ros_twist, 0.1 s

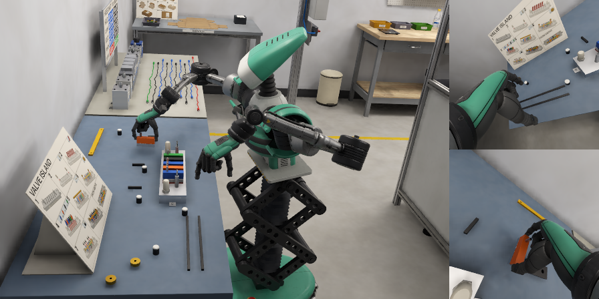R 516 -199 66, 0 1 -100, 96 -27 0, 49, tips 15 1 125, 15 86 123, 7 44 67, -10 40 59, -21 40 54. L 379 424 222, 0 0 -100, -100 -1 0, 59, tips 15 3 125, 15 -97 125, 6 -44 74, -10 -40 66, -21 -39 59. Base. Camera 713 1592 897, -27 -86 -44, -96 26 7

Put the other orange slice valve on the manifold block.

right_twist: {linear: {x: 0.000, y: 0.003, z: 0.006}, angular: {x: 0.00, y: 0.00, z: 0.00}}
right_gripper: {position: 0.034}
right_thumb: {thumb_x: 0.000, thumb_y: 0.000, thumb_z: 0.000}
right_index: {index_x: 0.000, index_y: 0.000, index_z: 0.000}
right_middle: {middle_x: 0.000, middle_y: 0.000, middle_z: -0.009}
right_ring: {ring_x: 0.000, ring_y: 0.000, ring_z: 0.000}
right_little: {little_x: 0.000, little_y: 0.000, little_z: 0.000}
left_twist: {linear: {x: 0.000, y: 0.000, z: 0.000}, angular: {x: 0.00, y: 0.00, z: 0.00}}
left_gripper: {position: 0.059}
left_thumb: {thumb_x: 0.000, thumb_y: 0.000, thumb_z: 0.000}
left_index: {index_x: 0.000, index_y: 0.000, index_z: 0.000}
left_middle: {middle_x: 0.000, middle_y: 0.000, middle_z: 0.000}
left_ring: {ring_x: 0.000, ring_y: 0.000, ring_z: 0.000}
left_little: {little_x: 0.000, little_y: 0.000, little_z: 0.000}
cmd_vel: {linear: {x: 0.000, y: 0.000}, angular: {z: 0.00}}
